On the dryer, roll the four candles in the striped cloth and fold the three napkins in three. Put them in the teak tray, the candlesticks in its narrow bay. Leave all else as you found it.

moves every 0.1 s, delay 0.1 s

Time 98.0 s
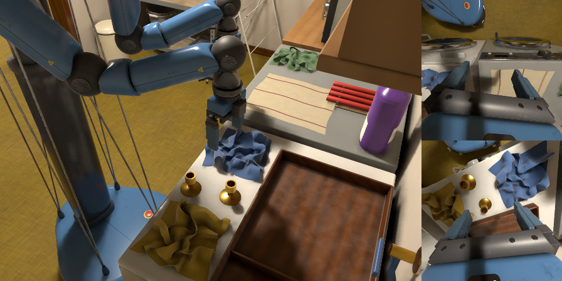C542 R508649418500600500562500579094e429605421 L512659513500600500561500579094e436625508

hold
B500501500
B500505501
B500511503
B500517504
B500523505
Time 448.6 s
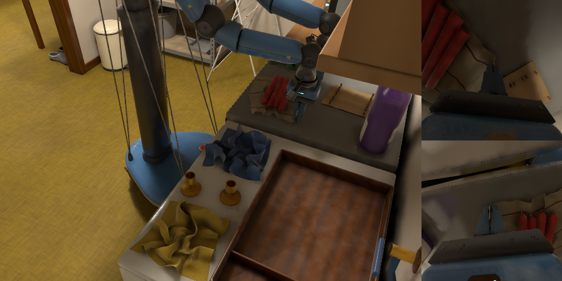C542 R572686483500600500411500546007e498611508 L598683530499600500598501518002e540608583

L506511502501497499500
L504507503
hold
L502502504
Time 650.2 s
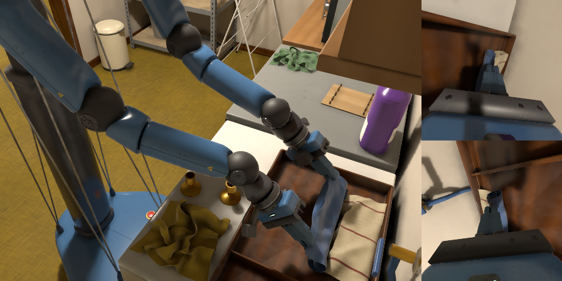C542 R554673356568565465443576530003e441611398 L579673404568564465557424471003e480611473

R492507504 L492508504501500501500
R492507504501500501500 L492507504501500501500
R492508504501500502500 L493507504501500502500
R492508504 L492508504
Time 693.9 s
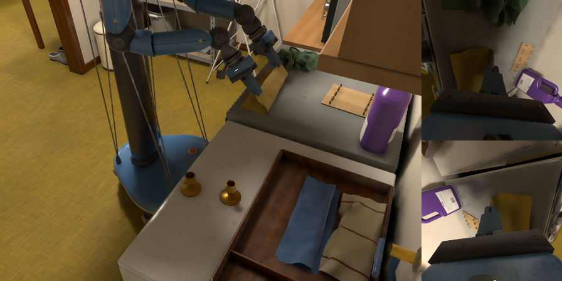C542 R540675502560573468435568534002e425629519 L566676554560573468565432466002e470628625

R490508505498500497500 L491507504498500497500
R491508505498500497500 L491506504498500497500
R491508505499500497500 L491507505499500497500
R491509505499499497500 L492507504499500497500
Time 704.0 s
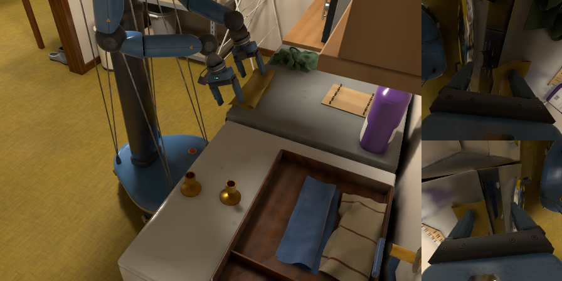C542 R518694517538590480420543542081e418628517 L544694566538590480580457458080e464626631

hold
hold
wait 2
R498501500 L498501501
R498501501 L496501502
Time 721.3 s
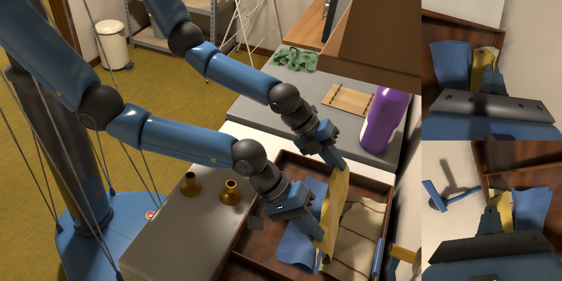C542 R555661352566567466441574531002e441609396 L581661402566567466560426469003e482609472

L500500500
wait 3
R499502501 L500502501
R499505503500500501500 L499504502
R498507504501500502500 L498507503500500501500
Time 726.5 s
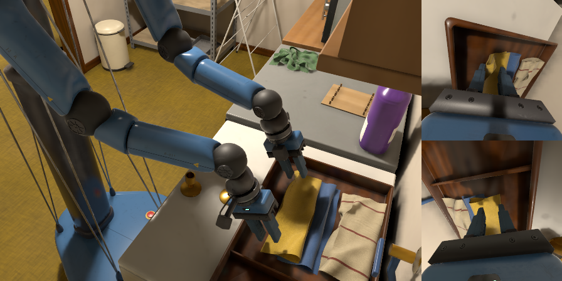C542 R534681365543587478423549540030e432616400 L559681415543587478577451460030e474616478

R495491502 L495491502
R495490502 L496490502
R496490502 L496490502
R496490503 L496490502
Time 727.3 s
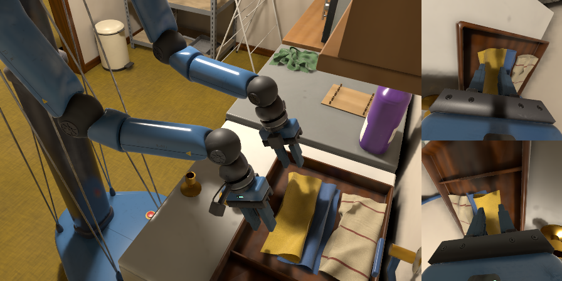C542 R530672367544587477423549540030e428619402 L556672417543587478577451460030e469619481

R497491502500500499500 L497491501
R498492501 L497492501
R499494501 L498494501
R499496500 L499496501
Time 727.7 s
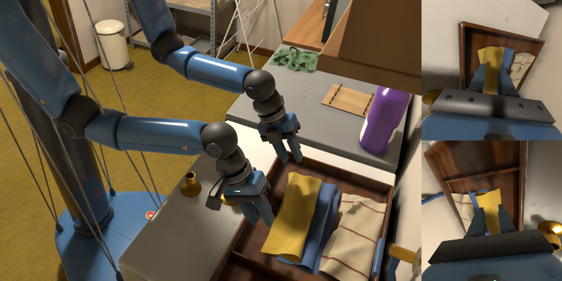C542 R529669368544587477423550540030e426620402 L554669417544587477577450460030e468620483

hold
hold
hold
R495490504500500500540 L495490502500500499540
R490481509500500500540 L489481505500500499540
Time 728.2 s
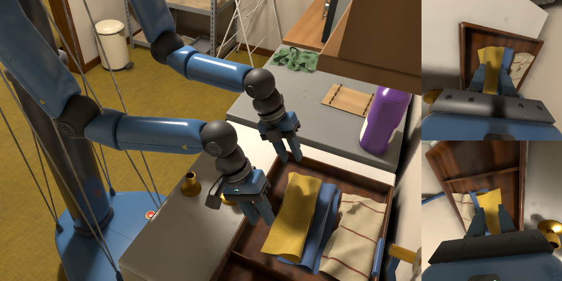C542 R528668368544587477423550540030e425620402 L554668417544587477577450460030e468620483

R484478515500500500540 L481478509500500500540
R479480520500500500540 L474480512500500501540
R475488524500500501540 L469488513501500501500
R473496527501500502540 L467496514501500502500
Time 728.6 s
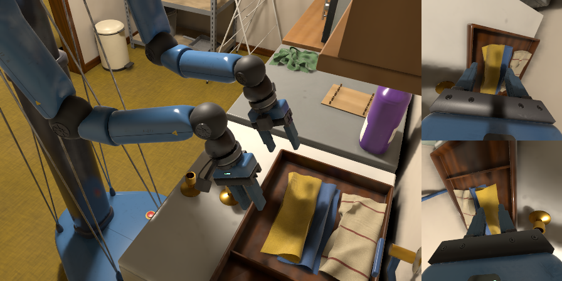C542 R523661372544587477423550540030e419623405 L548661420544587477577450460062e462623487

R472501529501500502540 L465501515501500502500
R471503531501500502529 L463502516501500502500
R469504533501500502500 L461504517501500502500
R468504534501500502500 L460505518501500502500
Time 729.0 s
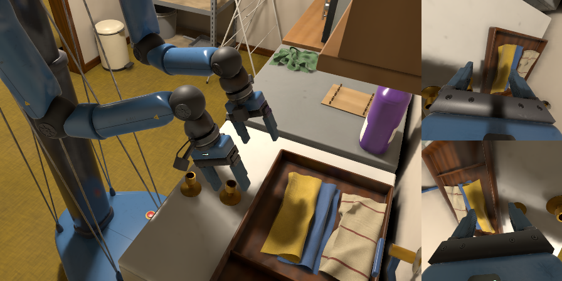C542 R510659386542588478422547541077e408627410 L531659428542588478578453459080e451627495

R466506536501500502500 L457506519501500502500
R466508538501500502500 L456508520501500502500
R468509536501500502500 L459509518501500502500
R472510532501500502500 L464510516501500502500
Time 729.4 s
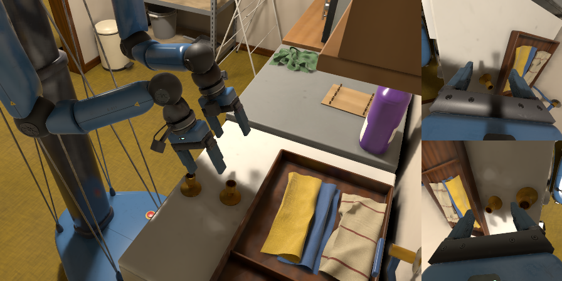C542 R495662402540589479421545541080e394629413 L512662436540589480579455459080e439629507

R479509524 L473508512
R486506516501500501500 L482506508
R493503507 L491504503501500501500
hold
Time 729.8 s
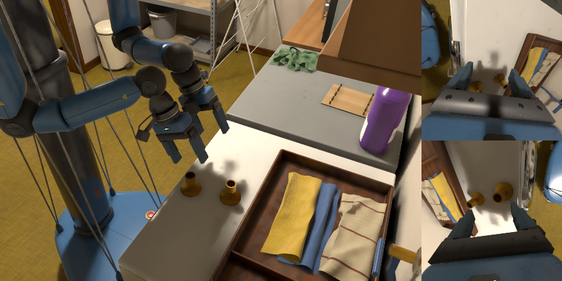C542 R485665413538590480420543542080e386629413 L500665442538590480580457458080e432628517

R501500500
hold
B500501500
L500499501 B500503500
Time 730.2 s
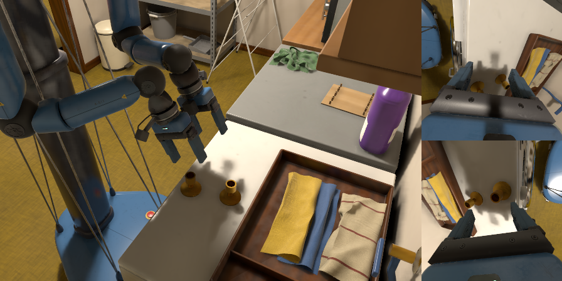C542 R485665414538591480420543542080e386629413 L499666442538591481580458458080e432628517

B500506500
B499510500
B499514500
B499518500
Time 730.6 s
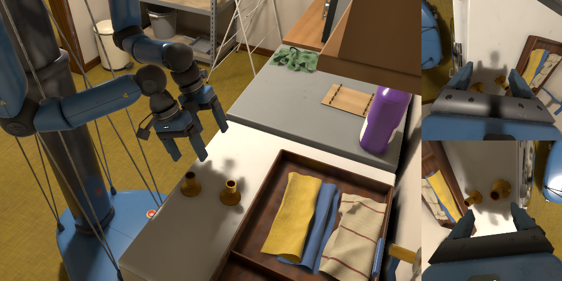C542 R486665416538591480420542542080e387629415 L500665444538591481580458458080e433628519

B499522501
B498525501
B498529500
B499532500
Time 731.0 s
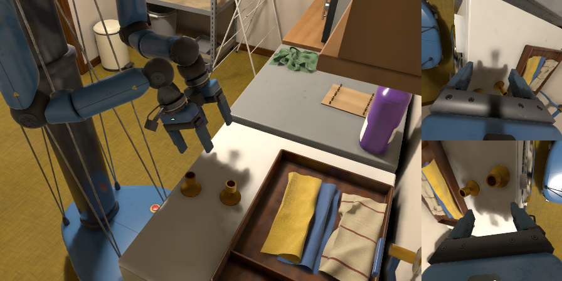C542 R490665424538591480420542542080e391629424 L504665453538591481580458458080e437628527

B499536500
B498539501
B497542501
L500500501 B497545501
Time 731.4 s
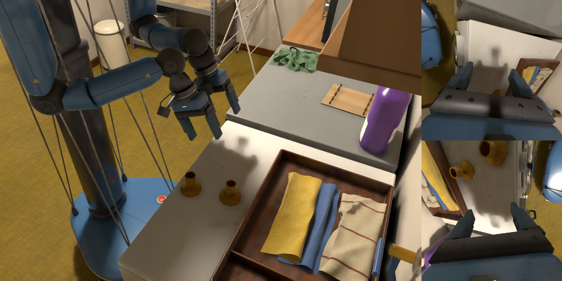C542 R497665438538591480420542542080e397629438 L511665466538591481580458458080e443628541

B497547500
B497550500
B497552500
B498553501
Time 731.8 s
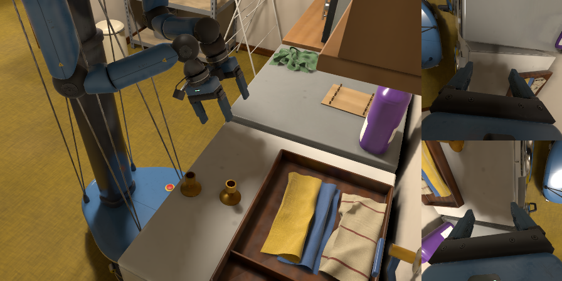C542 R505665458538591480420543542080e406629457 L519665486538591481581458458080e452628560

B498555501
B497557501
B496558500
B496558501
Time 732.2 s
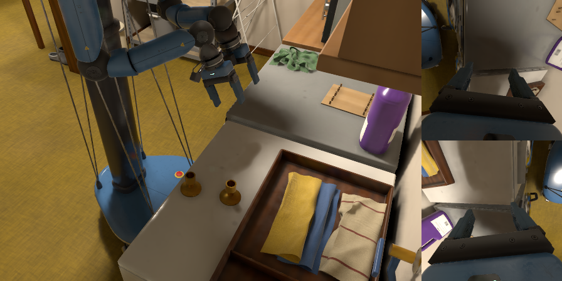C542 R514665477538591481420542542080e416629479 L529665505538591481581458459080e462628583

B497559501
B497559501
B497560500
B497559500
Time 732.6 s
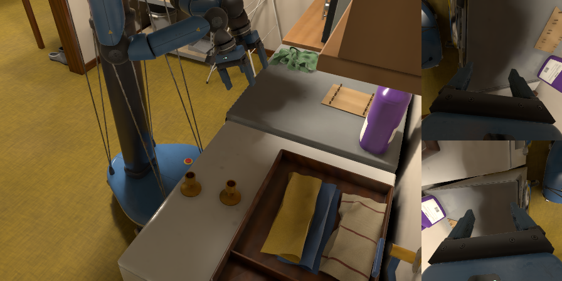C542 R526665504538590481419543541080e427629502 L541665532538591481581458459080e473628606

B497559501
B497558501
B497557501
B497555500
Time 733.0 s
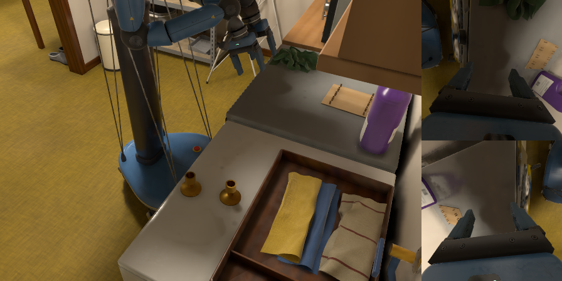C542 R538665528538591481419542541080e438629526 L552665556538591481581458459080e483628630

B497553501
B497552501
B497550501
B497547500
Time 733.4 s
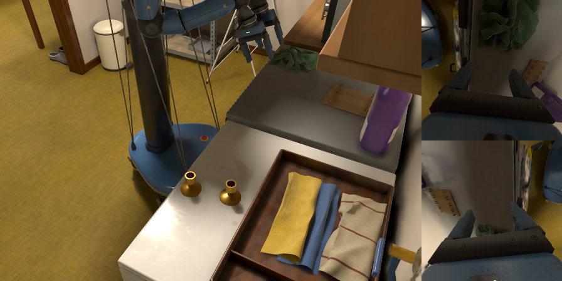C542 R548665550538591481419542541080e448629548 L562665578538591481581458459080e493628652

B497545500
B498542500
B498539501
B498536501
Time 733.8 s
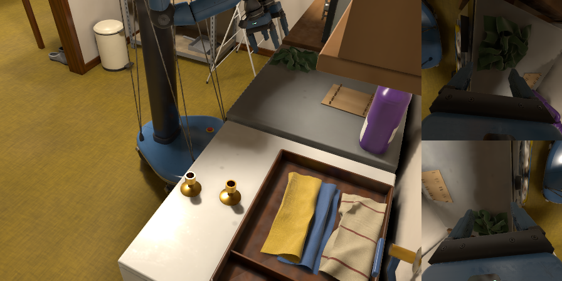C542 R556665568538591481419543541080e456629566 L570665597538591481581458459080e501628670

B498533500
B499529500
B499525500
B499522500
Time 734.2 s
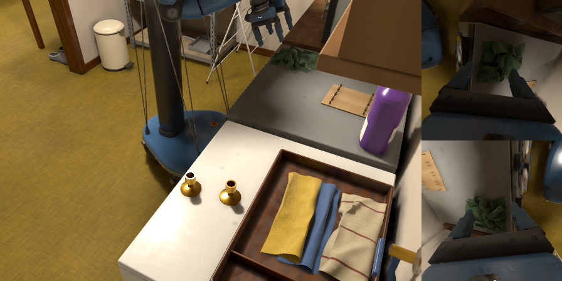C542 R562665582538591481419542541080e462629579 L576665610538591481581458459080e507628684

B499518500
B499514501
B499510500
B499506500
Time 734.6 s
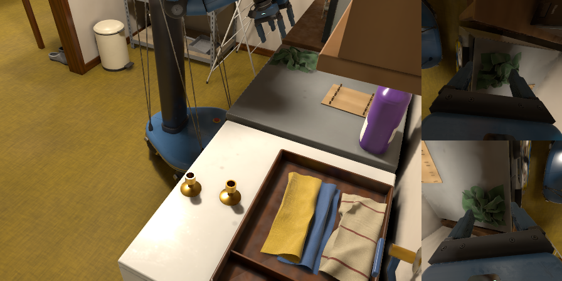C542 R565665590538591481419542541080e466629587 L579665618538591481581458459080e510628691

hold
hold
hold
hold
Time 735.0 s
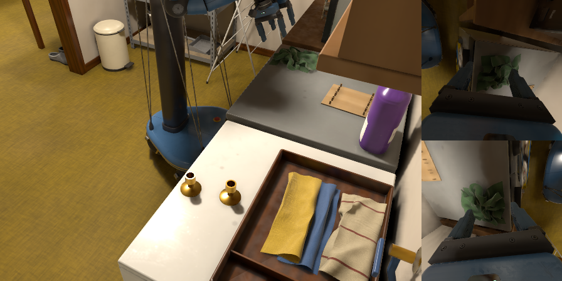C542 R566665591538591481419543541080e466629588 L580665619538591482581458459080e511628693

hold
hold
R497503499 L498503500
R494507496 L496507500
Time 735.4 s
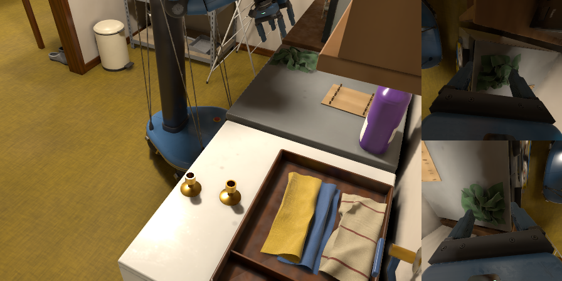C542 R566665591538591481419542541080e466629588 L580665619538591482581458459080e511628693

R491512493 L494512499
R489516492 L494516499
R489518493 L494518499500501500500
R490520494500501500500 L494519498
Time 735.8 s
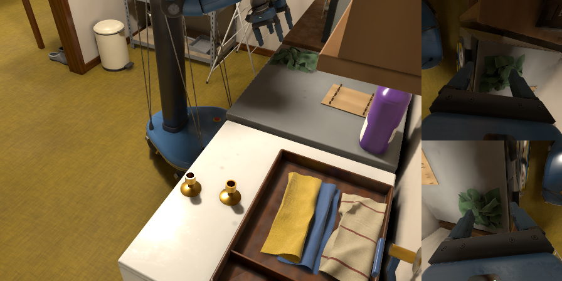C542 R562670588538591481419542541080e462629588 L578670619538591482581458459080e510628694

R492520494 L495520498
R493520495 L496520499499500500500
R495520496 L497520500499501500500
R497521497 L498521500
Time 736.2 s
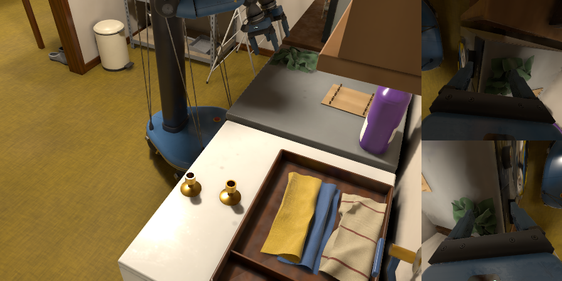C542 R558679586538591481420542541080e457628587 L575679618538591481581458459080e509628696

R498521499 L499521499
R500520500 L500520499
R501519500 L501519499
R502517500 L501517499
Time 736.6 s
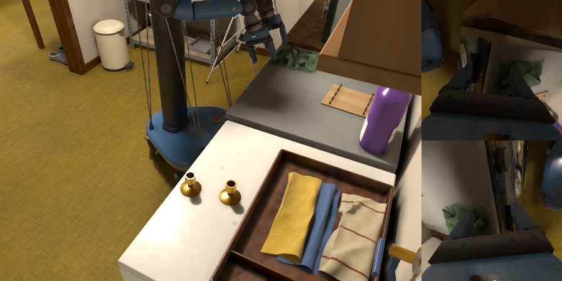C542 R557687585538591480419542541080e456628587 L575687618538591480580457458080e509628696

R501512501 L501512499
R501507501 L501507499
L500503500
R499502500
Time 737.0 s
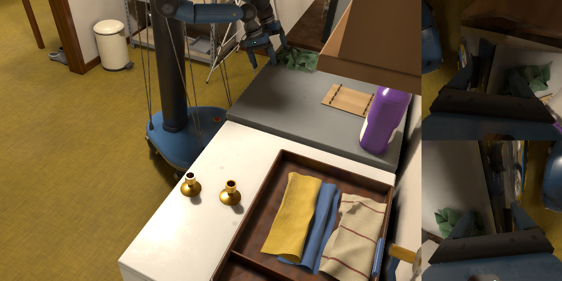C542 R558694585538590480420543541081e458628587 L576694617538590480580457458080e510628695

hold
hold
R498502499 L499502501
R496502497 L498502501
R494501495 L497502502
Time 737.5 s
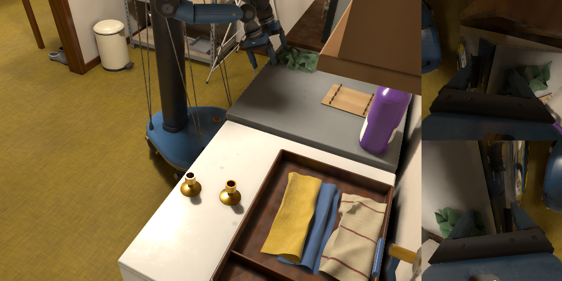C542 R558694585539590480420543541081e457628587 L575694617538590480580457458080e510628695

R492501494 L495502503
R491502494 L494502504
R491502494 L494502504
R490501495 L494502504
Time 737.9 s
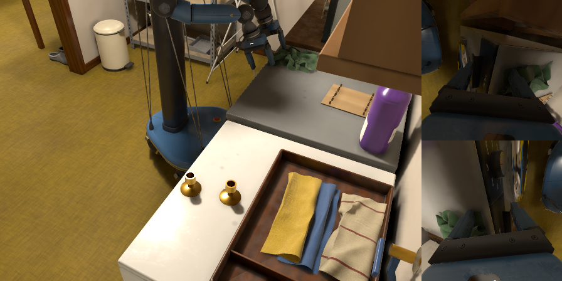C542 R556694583539590480420543541081e454628587 L574694618539590480580456458080e509628697

R490501495 L494502504
R490502495 L494502504
R490502495 L493502504
R489501496 L493502505
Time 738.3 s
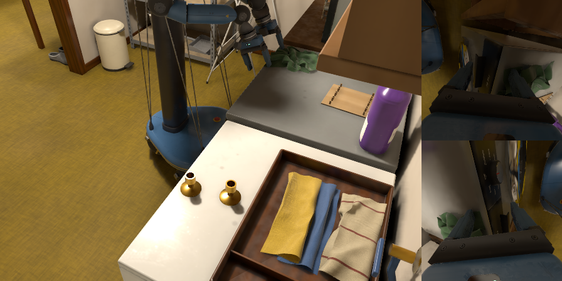C542 R552694581539590480420543541081e451627588 L572694619539590480580456459080e508628699

R489501496 L493502505
R489502497 L493502505
R489502498 L492502505
R490503499 L492503504
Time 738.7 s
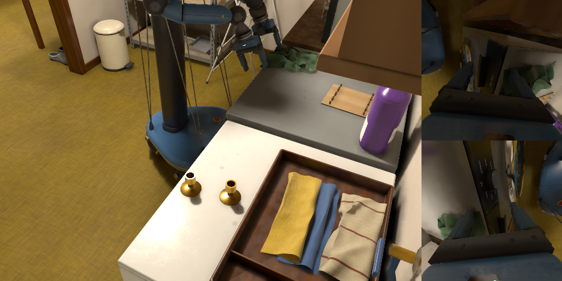C542 R547694580539590480420543541081e446626588 L569694621539590480580456459080e507627701

R492504500 L493504504
R493504501 L495504503
R495504501 L497504502
hold
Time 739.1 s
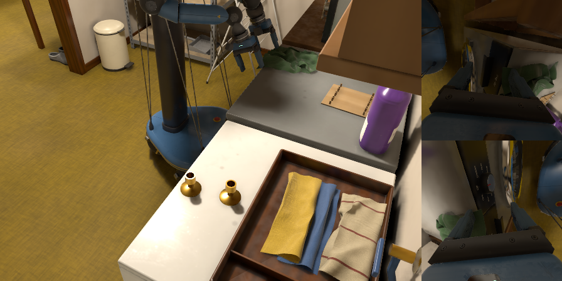C542 R544695580539590480420543541081e443626587 L566695622539590480580456458080e507627703

R500502500
hold
hold
R501496500500500500500 L500496500500500500500
R501490501499500499500 L500490499500500499500
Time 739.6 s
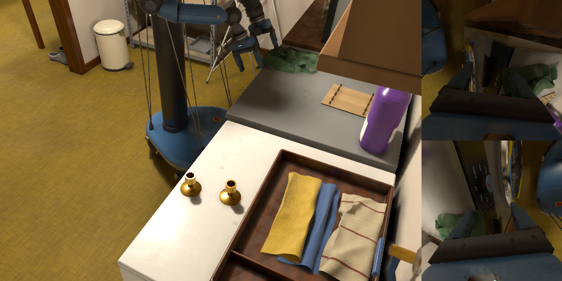C542 R544695580539590480420543541080e443626587 L566695623539590480580456459080e507626704

R502486502499500498500 L500486498499500498500
R501486502499500497500 L499486499498500498500
R500491501 L499491500499500498500
hold
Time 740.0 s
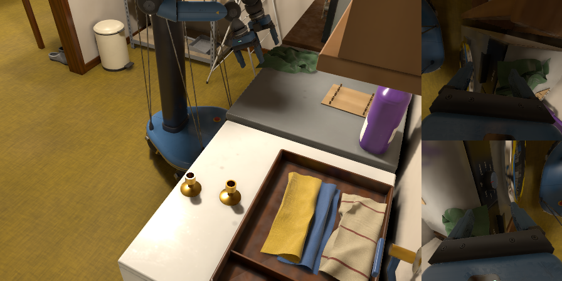C542 R544689581542588479422547541080e441625586 L566689622541588478579453459080e506626706

hold
hold
hold
hold
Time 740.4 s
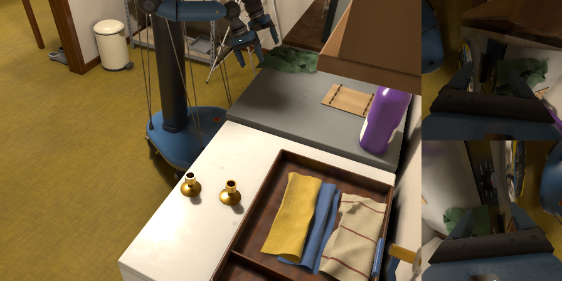C542 R544689581542588479422547541080e441625586 L566689622542588478578453459080e506626706

hold
R499500499 L499500499
hold
hold
